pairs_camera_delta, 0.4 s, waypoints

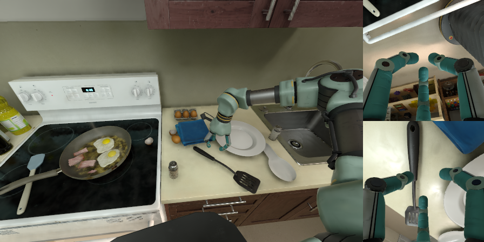R 155 108 669, -11 78 61, 92 -15 36, 52, tips 0 -27 147, 33 19 146, -33 18 147. L -440 226 292, 0 76 65, 96 -17 20, 20, tips 0 18 147, 15 -9 147, -15 -9 147. Base. Head -15 40. Camera 648, 0 -76 -64

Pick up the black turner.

R: position x=-41 y=+9 z=-8 rotation rx=+2.1 ry=-19.0 rz=-20.2 grip=-1 index index_x=+0 index_y=+0 index_z=+0 middle middle_x=+0 middle_y=+0 middle_z=+0 | L: position x=-1 y=+0 z=+0 rotation rx=+0.0 ry=+0.0 rz=+0.0 grip=-1 thumb thumb_x=+0 thumb_y=+0 thumb_z=-1 index index_x=+0 index_y=+0 index_z=+0 middle middle_x=+0 middle_y=+0 middle_z=+0 | base forward=+0 left=+0 turn_left=+0.0 | head pan=+0.0 tilt=-0.1
